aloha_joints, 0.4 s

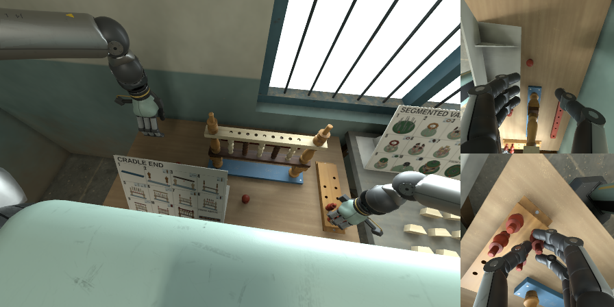R joints 75 76 -122 114 -48 -17 -14, 306 -392 806, -5 5 -100, -71 70 7, 17, tips 0 -17 145, 23 2 142, 0 18 146, -23 3 142. L joints 116 53 -129 107 -68 10 -38, 500 329 1023, 0 0 -100, 100 1 0, 59, tips 0 39 145, 23 -36 147, 0 -37 146, -23 -37 147. Torso joints 833. Base. Head 8 60. Camera 121 8 1542, 49 7 -87, 14 -99 0
[2.024, 0.917, -2.255, 1.874, -1.186, 0.168, -0.668, 0.46, 0.000, 0.039, 0.145, 0.023, -0.036, 0.147, 0.000, -0.037, 0.146, -0.023, -0.037, 0.147, 1.305, 1.321, -2.128, 1.989, -0.833, -0.296, -0.241, 0.14, 0.000, -0.017, 0.145, 0.023, 0.002, 0.142, 0.000, 0.018, 0.146, -0.023, 0.003, 0.142, 0.833, 0.000, 0.000, 0.000, 0.136, 1.048]

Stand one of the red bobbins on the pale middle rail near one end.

[2.023, 0.916, -2.255, 1.871, -1.186, 0.169, -0.670, 0.46, 0.000, 0.039, 0.145, 0.023, -0.037, 0.147, 0.000, -0.037, 0.146, -0.023, -0.036, 0.147, 1.412, 1.323, -2.032, 2.137, -1.051, -0.282, -0.060, 0.02, 0.000, -0.012, 0.143, 0.023, 0.002, 0.142, 0.000, 0.011, 0.144, -0.023, 0.002, 0.142, 0.833, 0.000, 0.000, 0.000, 0.136, 1.048]
